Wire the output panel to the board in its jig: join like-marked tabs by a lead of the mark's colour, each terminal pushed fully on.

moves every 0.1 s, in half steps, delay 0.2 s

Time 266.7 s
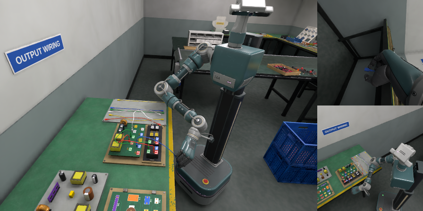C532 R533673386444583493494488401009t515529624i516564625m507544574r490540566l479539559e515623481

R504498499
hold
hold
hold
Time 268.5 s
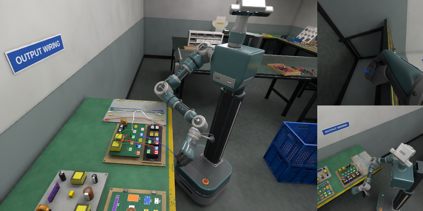C532 R533672385445583494494489401000t515535624i516556625m507544571r490540563l479539557e515623480

R513392500483500488500i502488496m500500497r500500497l500500498e473470508
R506390501483500488500m500500497r500500497l500500498e472468509
R484394499486500488500m500500497l500500498e468464514
R464400500486500488500e464460523
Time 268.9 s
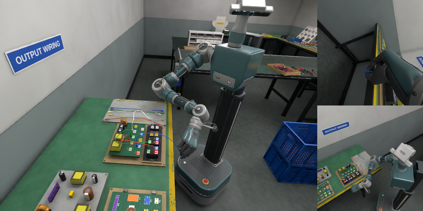C532 R536652385453587484493478403000t515536624i516556625m507544567r491540559l479540554e510618483

R442414500486500488500m500500497r499501498l500501498
R426432499486500488500
R409466500488500491500
R401498503491500492500i502487495m500501499r500502499l500501499
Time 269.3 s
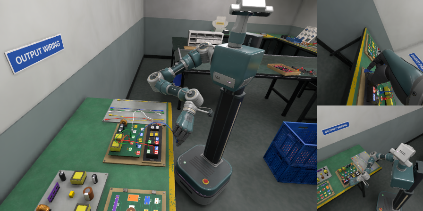C532 R524634384461588475490469406000t515536624i516556625m507544564r490540557l479540552e502609490

R407514504494500495500
R420514504495500496500
R441510502e491484525
R460506501e491484515
